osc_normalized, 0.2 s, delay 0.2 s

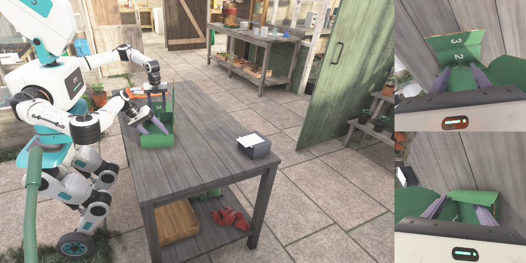R 513 -118 67, 59 2 -81, -77 29 -56, 84. L 504 126 83, 2 -1 -100, 100 -1 2, 64. Base. Camera 581 -1071 689, 11 84 -54, 99 -13 1

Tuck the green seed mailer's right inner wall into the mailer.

[-0.003, -0.016, -0.036, -0.066, 0.005, 0.086, -0.32, -0.001, -0.014, 0.003, 0.000, 0.000, 0.000, -0.01, 0.000, 0.000, 0.000]
